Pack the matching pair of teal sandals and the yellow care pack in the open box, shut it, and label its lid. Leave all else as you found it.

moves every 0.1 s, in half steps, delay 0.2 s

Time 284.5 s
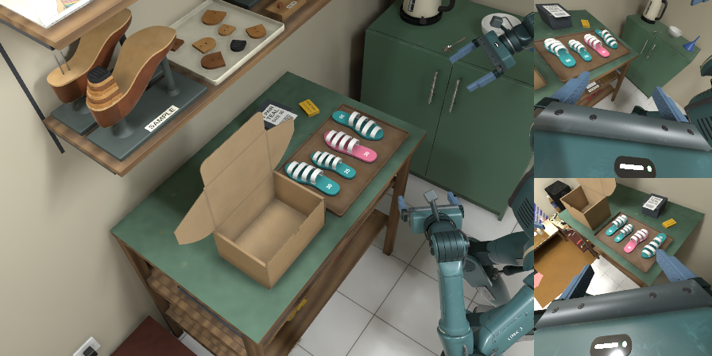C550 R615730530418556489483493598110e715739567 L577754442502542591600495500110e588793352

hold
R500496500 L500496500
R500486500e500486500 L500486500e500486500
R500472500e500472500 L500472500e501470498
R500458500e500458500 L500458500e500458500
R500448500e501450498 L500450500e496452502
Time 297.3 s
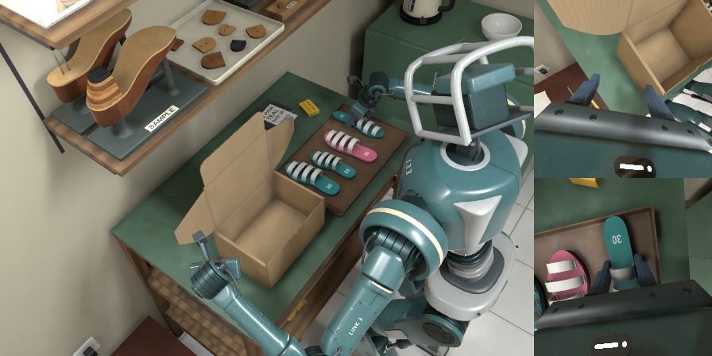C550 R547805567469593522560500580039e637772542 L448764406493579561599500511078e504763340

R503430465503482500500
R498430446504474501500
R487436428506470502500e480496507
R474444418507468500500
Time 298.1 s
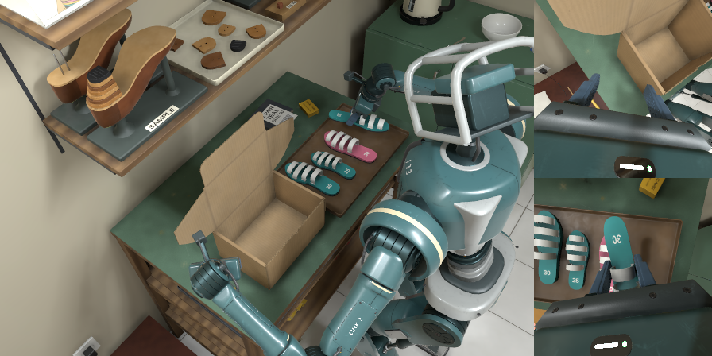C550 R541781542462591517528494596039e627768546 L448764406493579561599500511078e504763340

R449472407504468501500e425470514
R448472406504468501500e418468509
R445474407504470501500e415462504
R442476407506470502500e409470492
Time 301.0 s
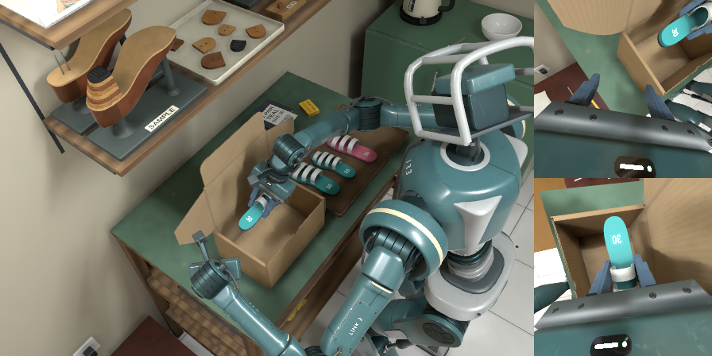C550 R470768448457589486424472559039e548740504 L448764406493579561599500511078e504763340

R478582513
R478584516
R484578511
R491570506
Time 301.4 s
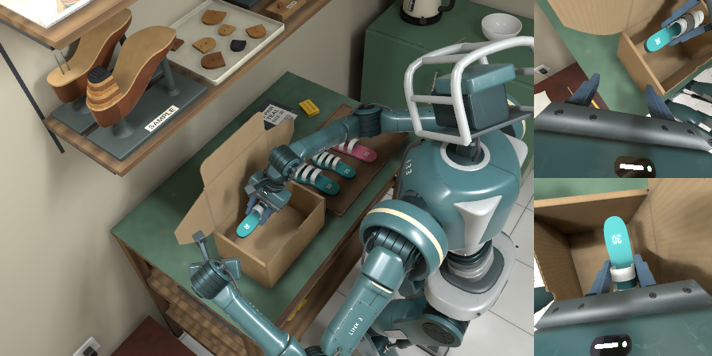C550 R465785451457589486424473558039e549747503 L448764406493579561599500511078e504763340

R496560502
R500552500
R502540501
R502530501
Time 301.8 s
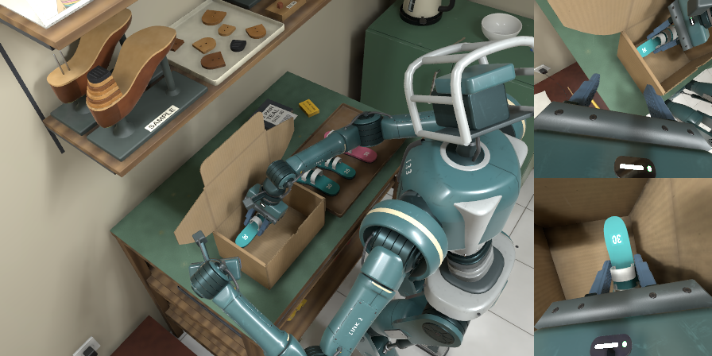C550 R464797452457589486424472558039e551753501 L448764406493579561599500511078e504763340

R500520500
R500512500500498500521
hold
R500502500
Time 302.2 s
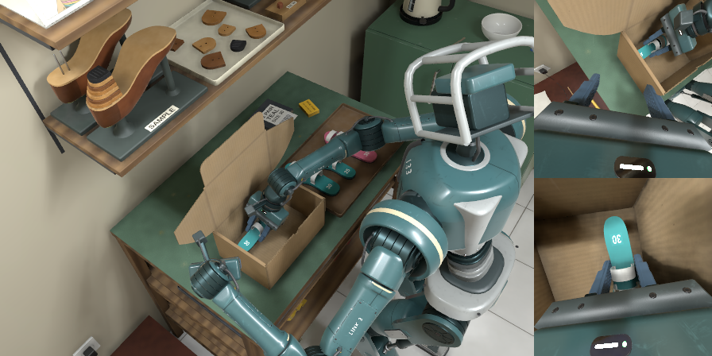C550 R464803452457589486424472558039e551755501 L448764406493579561599500511078e504763340

hold
R500500500
hold
hold
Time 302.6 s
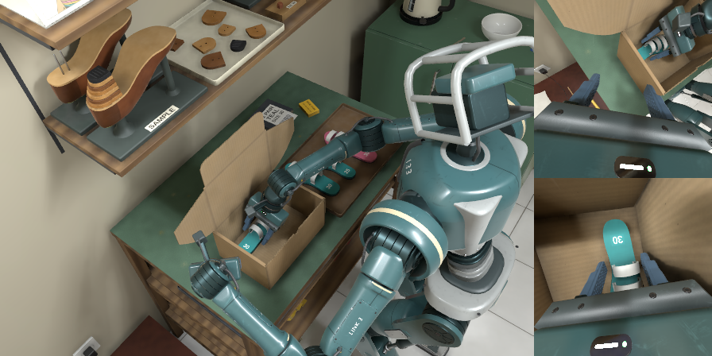C550 R464803452457589486423472558060e551755501 L448764406493579561599500511078e504763340

hold
R503490500
R505478496
R510458493
R516440492
R526422495e499478522
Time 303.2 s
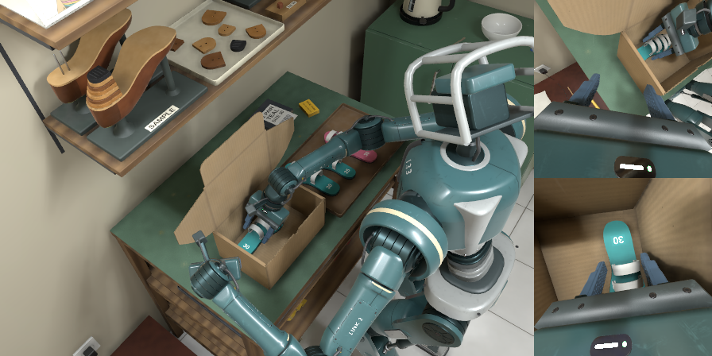C550 R466797451457589486423472558060e551753502 L448764406493579561599500511078e504763340

R535414496500500500512
R537412500500504500500
R535416503498510499500
R532426511497518498500
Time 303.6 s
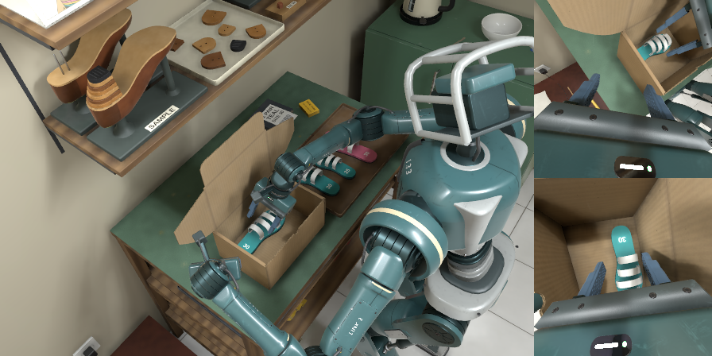C550 R472781450457589486424472559072e551748508 L448764406493579561599500511078e504763340

R530438520496526499500
R533450529496534499500
R537462535493536500500
R541472538493536500500
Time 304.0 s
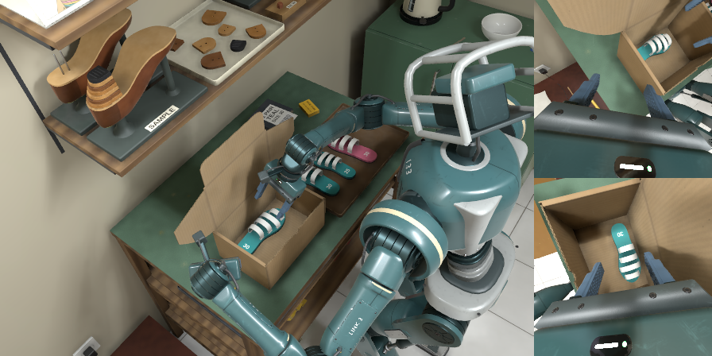C550 R480767455455589492438475575072e552742513 L448764406493579561599500511078e504763340

R546482542494536498500e517512528
R548490543494538498500e518516526
R549496544494538498500e522512531
R548500543493536500500e525494541
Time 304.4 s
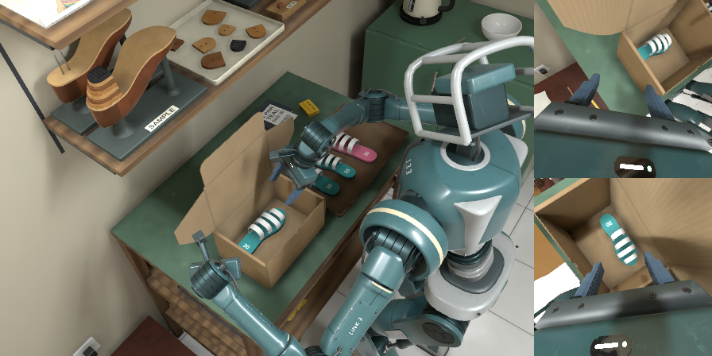C550 R488763463454589499458479588072e556744519 L448764406493579561599500511078e504763340

R549504541493536500500e525476546
R549510541494536498500e529476549
R547512540494534498500e529478544
R547516540492534497500e530484540
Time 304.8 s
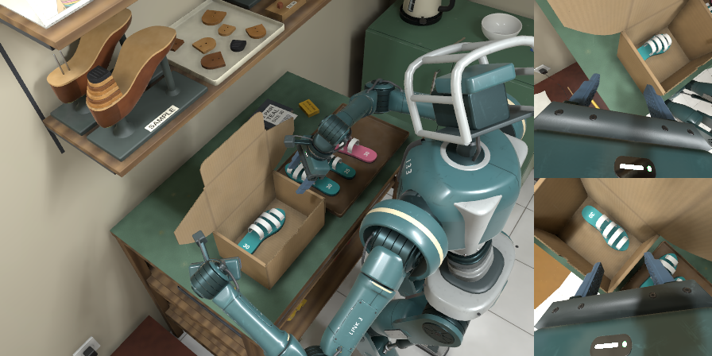C550 R499764472454588507483484597072e562741528 L448764406493579561599500511078e504763340

R545518541494536498500e530484537
R545524541494536498500e531484536
R545526541493536500500e534482535
R543530539493536500500e535490533
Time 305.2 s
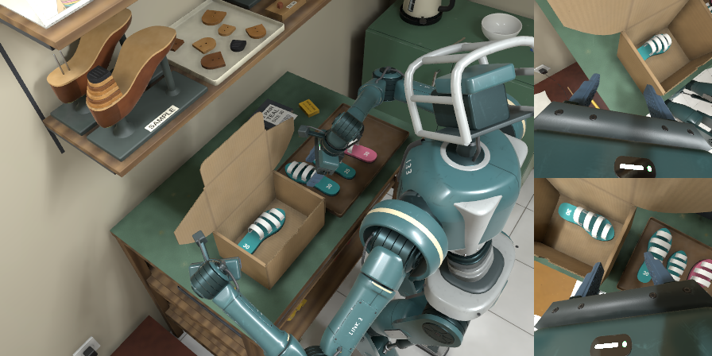C550 R509768480457589514508488599072e568738536 L448764406493579561599500511078e504763340

R540534537494536498500e529502524
R535538536492536497500
R531544533491534498500
R524548531493536500500
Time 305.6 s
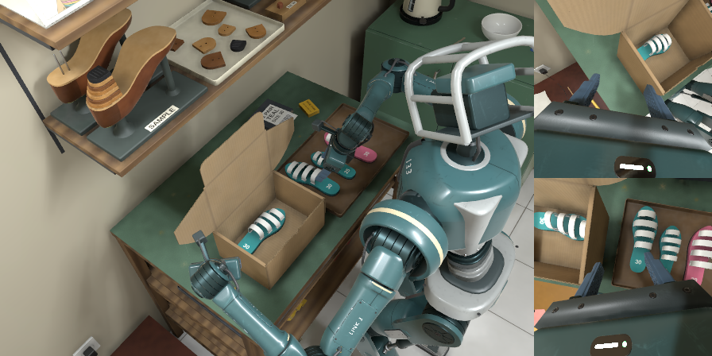C550 R518776489463591520537495593072e575738542 L448764406493579561599500511078e504763340

R518552529494536498500
R509556522494534498500
R502554517496532499500
R498542509497524500500
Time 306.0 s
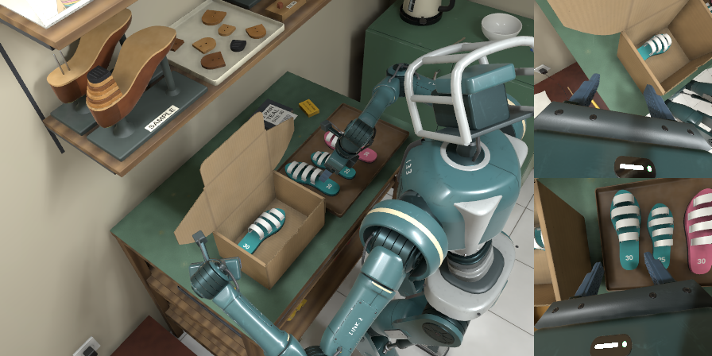C550 R521786494468592524557498582072e580746544 L448764406493579561599500511078e504763340

R498526503497516500500
R499512502
hold
R500500500500500500500
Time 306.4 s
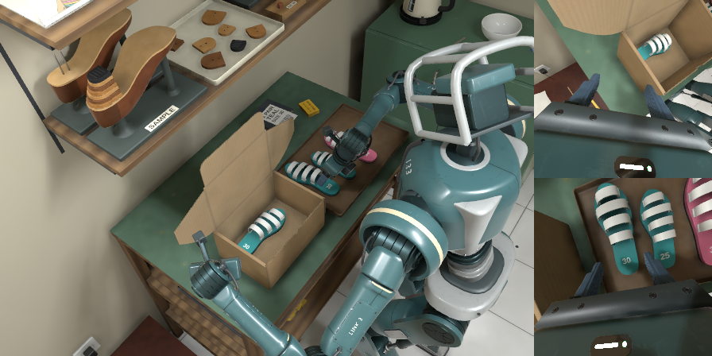C550 R521792496471592526567500574072e581750543 L448764406493579561599500511078e504763340

hold
R500500500
R498508503
R494520508
R490538513500498500500
R490548517
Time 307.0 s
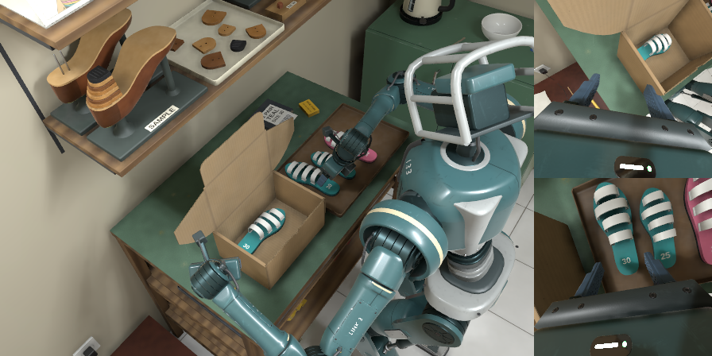C550 R521793496471592526567500574072e581751543 L448764406493579561599500511078e504763340

R489550514
R489542512500498500489
R491532508
R495518506500500500500
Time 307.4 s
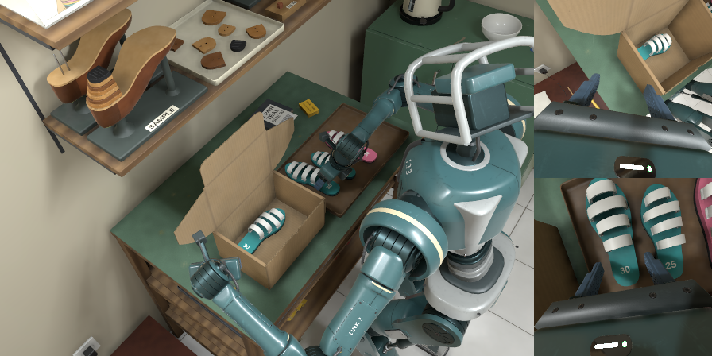C550 R518803499471592526566500575072e584754543 L448764406493579561599500511078e504763340

R498508503
hold
hold
R500500500500500500476
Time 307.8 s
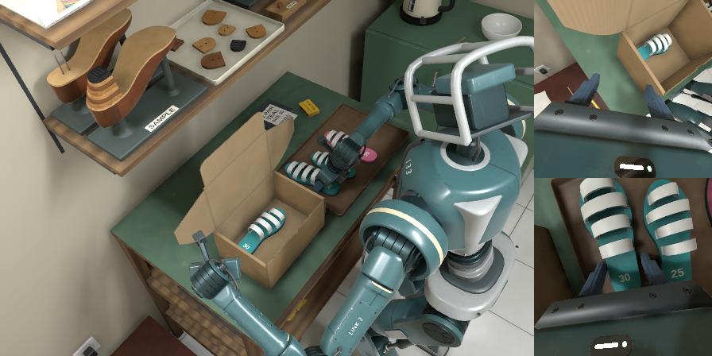C550 R517806500471592526566500575061e584755543 L448764406493579561599500511078e504763340

hold
R500502500
hold
hold
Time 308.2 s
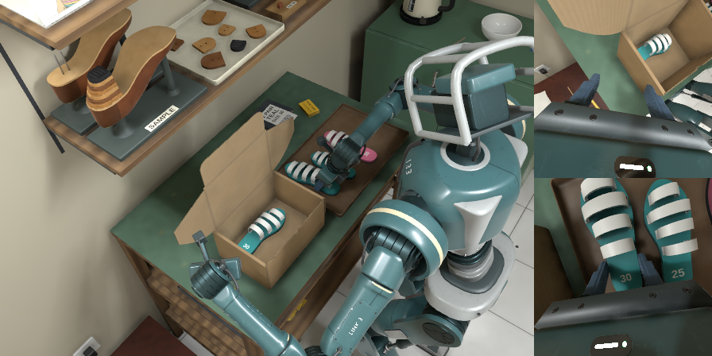C550 R517806500471592526566500575046e584755542 L448764406493579561599500511078e504763340

hold
hold
hold
R500490500
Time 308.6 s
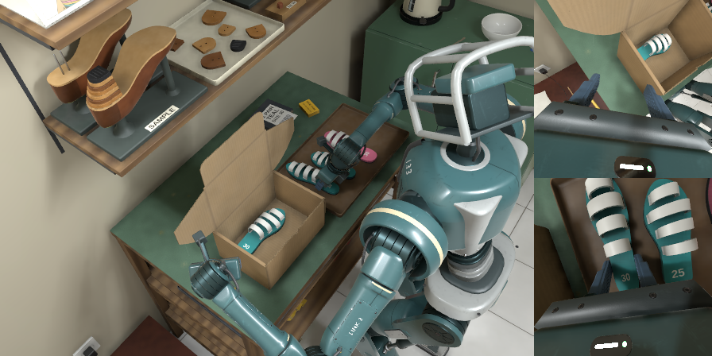C550 R517806500471592526566500575039e584755542 L448764406493579561599500511078e504763340

R503478500500500500497
R508456496500494500497
R519440494498488499500
R533430489497478498500
R544430485497470498500
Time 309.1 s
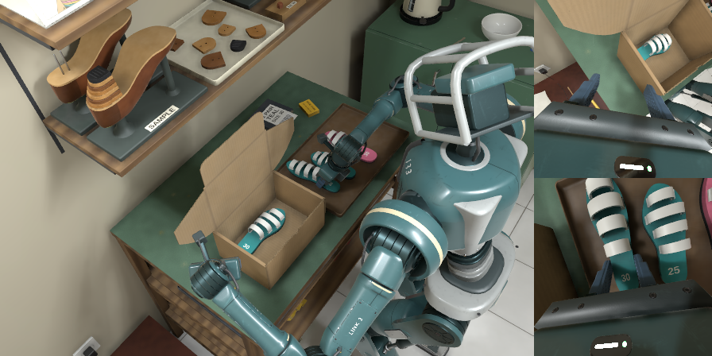C550 R519800500470592525564500577039e584752544 L448764406493579561599500511078e504763340

R543430479496464499500e522458524
R536428475494464498500
R523426470495464496500
R513426465495462496500
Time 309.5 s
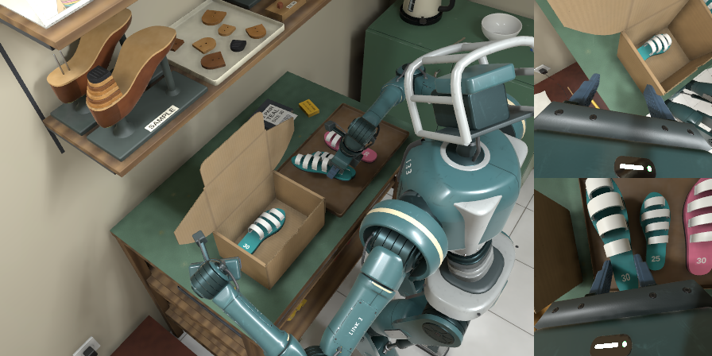C550 R527785496467593515545502589039e589744549 L448764406493579561599500511078e504763340

R499430462495462496500
R487434458495462496500
R473438455495464496500
R463444455494464498500
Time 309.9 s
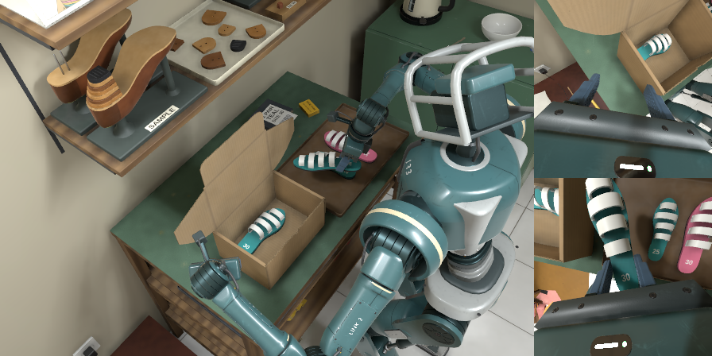C550 R529770488468595502520504598039e585736549 L448764406493579561599500511078e504763340

R456452455494464498500
R450460453494462498500
R446466455494464498500
R444474458494464498500
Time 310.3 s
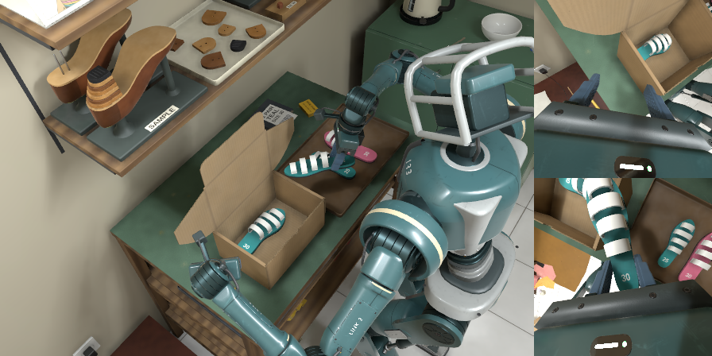C550 R521759479472595490493508599039e575731543 L448764406493579561599500511078e504763340

R441482459494464498500
R439488457494464498500
R439494457494464498500
R438502459496464499500
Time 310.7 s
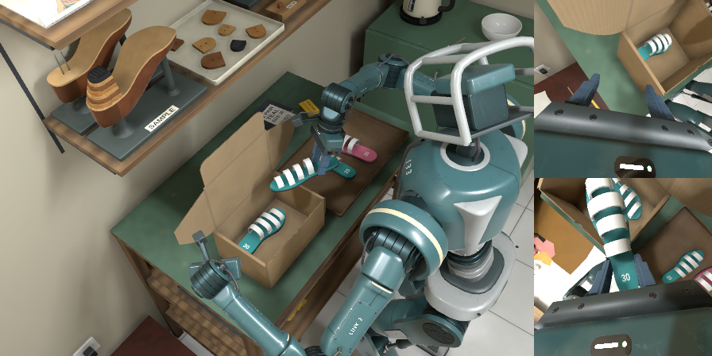C550 R509754470479595479467513594039e565729534 L448764406493579561599500511078e504763340

R441512461496464499500
R443520463494464498500
R448530466494466498500
R454534471496468499500
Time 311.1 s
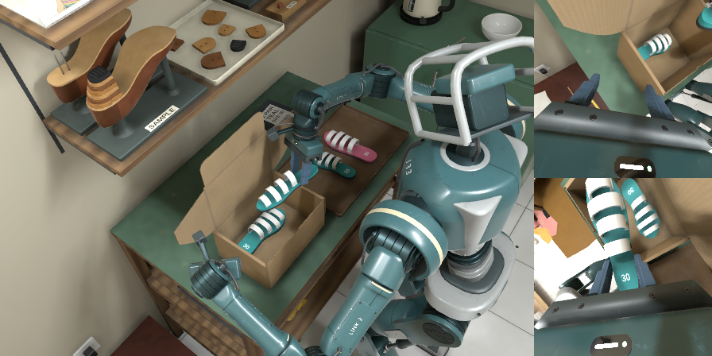C550 R496755461488595471444517581039e556729522 L448764406493579561599500511078e504763340

R468530479497476500500
R482522487497484500500
R492512494497492500500
hold
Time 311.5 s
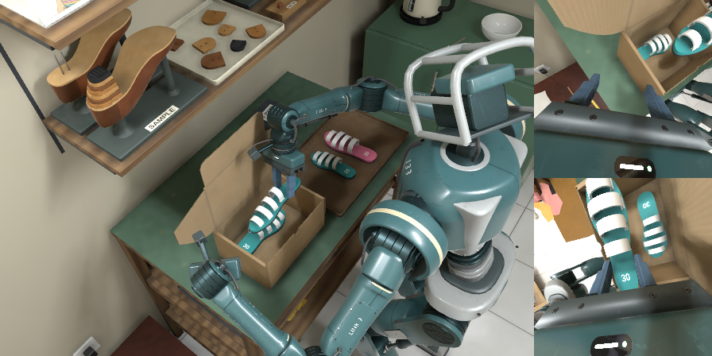C550 R488762456496594467429520567039e551731513 L448764406493579561599500511078e504763340

hold
hold
R500512500502500501500
R501532498504500498500
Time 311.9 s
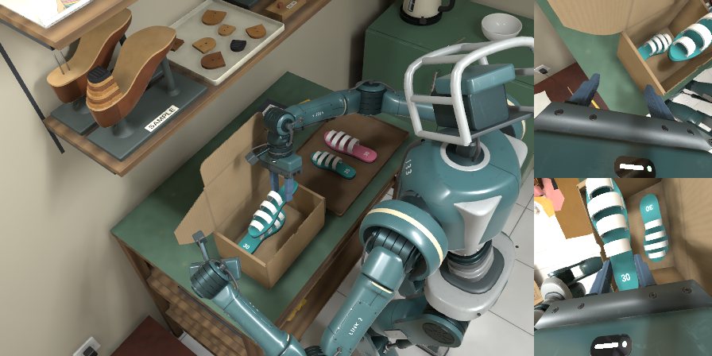C550 R487763455497594466427521565039e551732513 L448764406493579561599500511078e504763340

R506558495506498495500
R510578493508496493500
R512590491509496492500
R510592493509498492500
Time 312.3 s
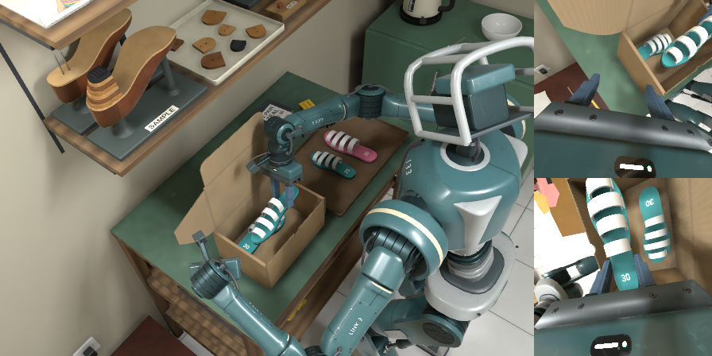C550 R488774454500595470427520565039e550736512 L448764406493579561599500511078e504763340

R508586493508498493500
R505578496
R501566498501500498500
R502554501
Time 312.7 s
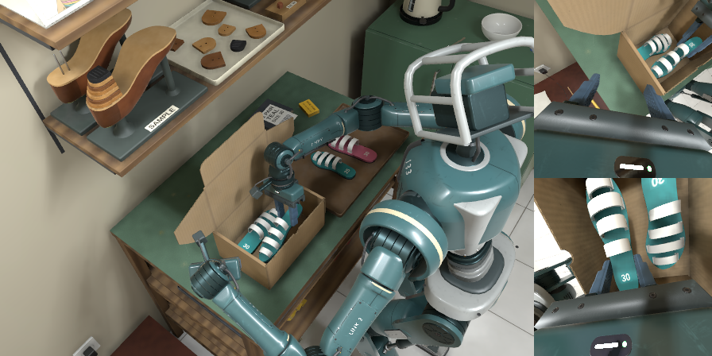C550 R490792453505597475427521565039e550743508 L448764406493579561599500511078e504763340

R500540500
R500532500
R499524502
R500514500500500500521
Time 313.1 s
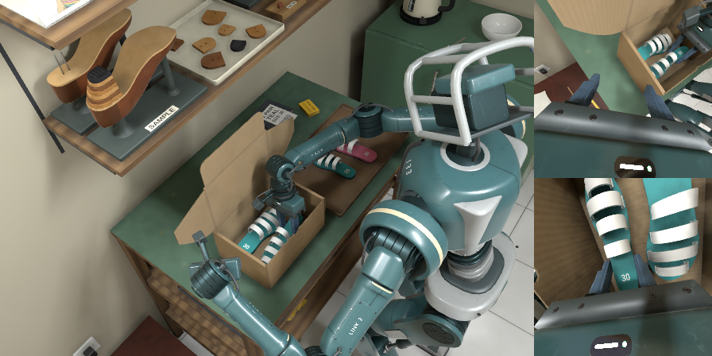C550 R490802453505597475427521565039e551748507 L448764406493579561599500511078e504763340

R500506500
hold
hold
hold
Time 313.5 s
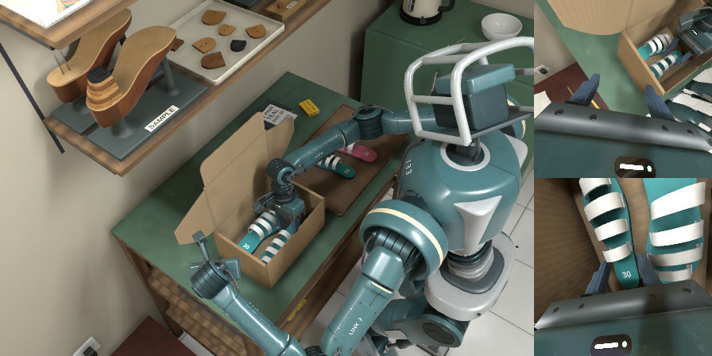C550 R490804453505597475427521565057e551749507 L448764406493579561599500511078e504763340

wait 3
R496490502
R495478504
R495456506
R494438511
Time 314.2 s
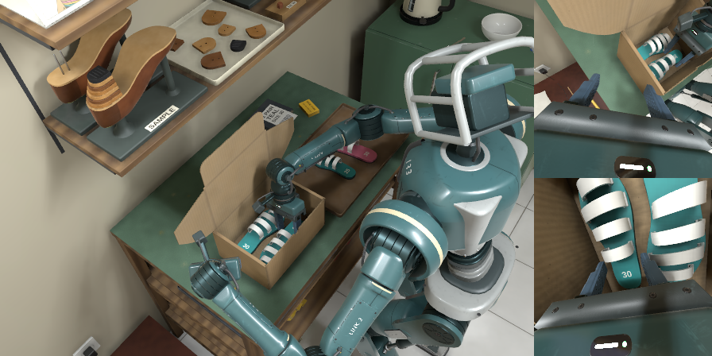C550 R489803453505597475427521565060e551748507 L448764406493579561599500511078e504763340

R498420516
R504412521500500500507
R510406523502504501500
R518410523502508501500e507462530
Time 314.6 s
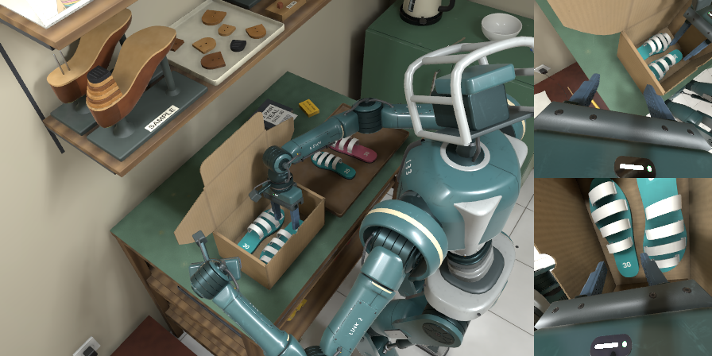C550 R489789456505597475427521565060e550740510 L448764406493579561599500511078e504763340

R530420527503518502500e516472542
R539432531505528504500
R544446545505532504500
R544458558505534504500
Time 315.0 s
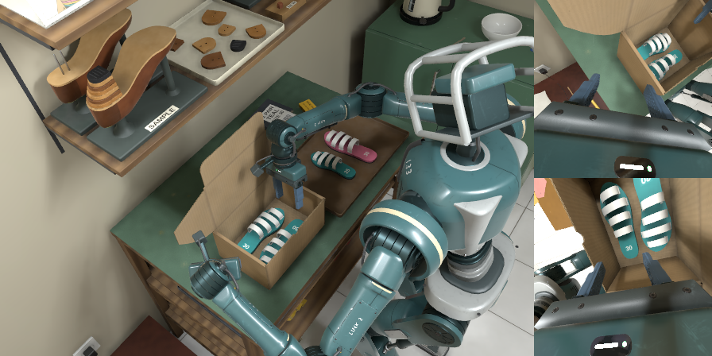C550 R494771461501597477433518572067e554733519 L448764406493579561599500511078e504763340

R543472572505536504500
R539482581506536505500
R534492588506536505500
R530498590505536504500
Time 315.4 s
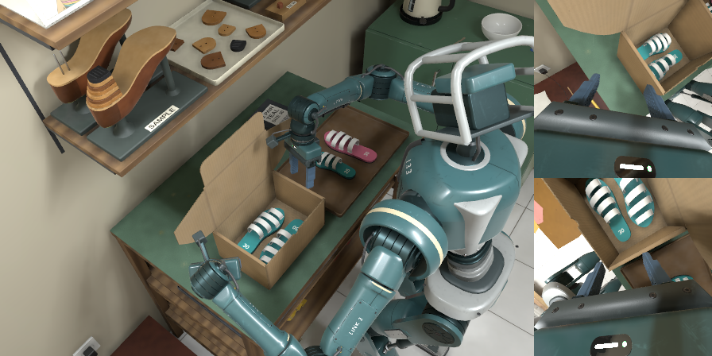C550 R504762477490598482456512589067e564731534 L448764406493579561599500511078e504763340

R529504592504536505500
R526508592505536506500
R522512594506536505500
R521514596505536504500
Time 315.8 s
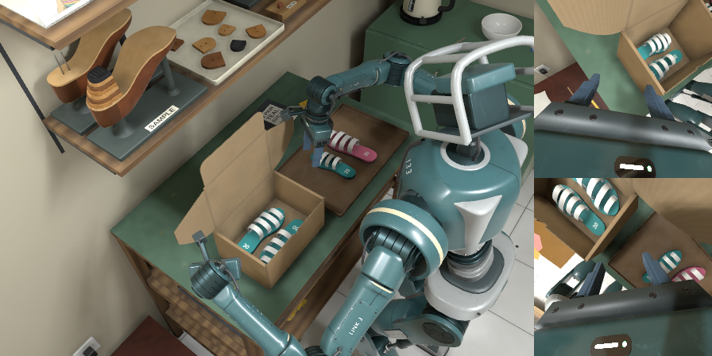C550 R510762493483598488478508597067e578731545 L448764406493579561599500511078e504763340

R521518596505536504500
R520520597506536505500
R517522598506536505500
R514524595506536505500
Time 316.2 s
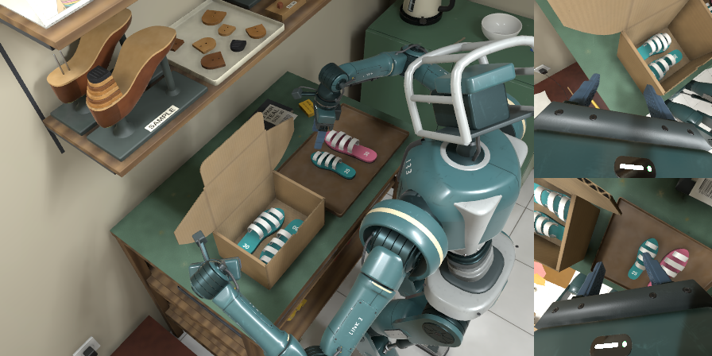C550 R515765514477597497504504600067e592733552 L448764406493579561599500511078e504763340

R511526596506536505500
R510528597505536506500
R510532597505538506500
R507534598505538506500
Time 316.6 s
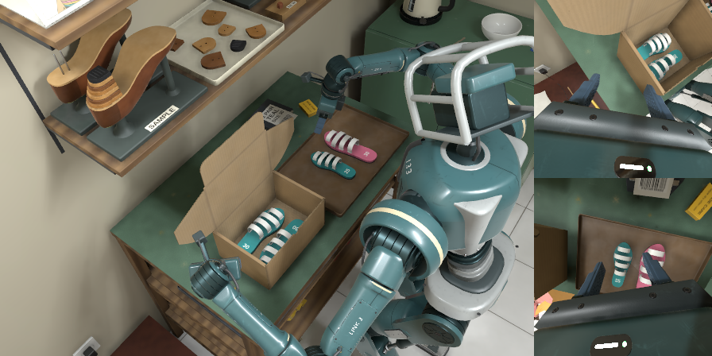C550 R518770534474596507530501595067e603735555 L448764406493579561599500511078e504763340

R505536596506536505500
R502540594506536505500
R498542593505538506500
R495544591505536506500
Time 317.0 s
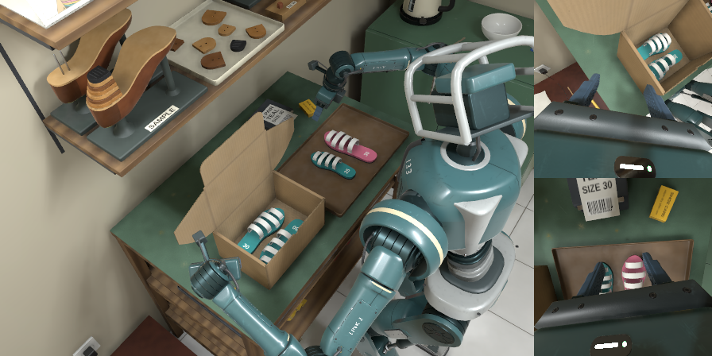C550 R519778555474595518555499584067e608738556 L448764406493579561599500511078e504763340

R488546586506536505500
R481550578506534505500
R475554571505534506500
R470556560505532506500
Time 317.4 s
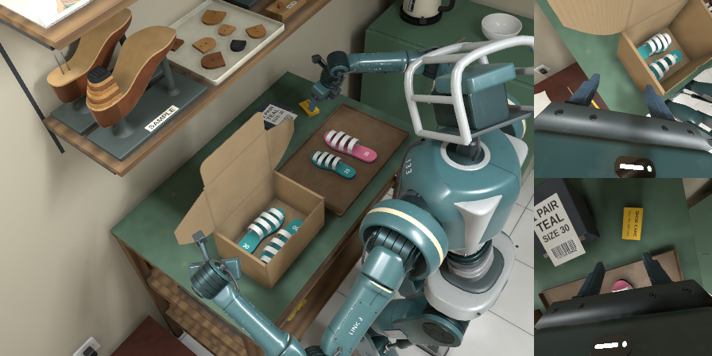C550 R518788574476593529575499566067e606742555 L448764406493579561599500511078e504763340

R472546541505526504500
R478530523503518502500
R487514508
hold
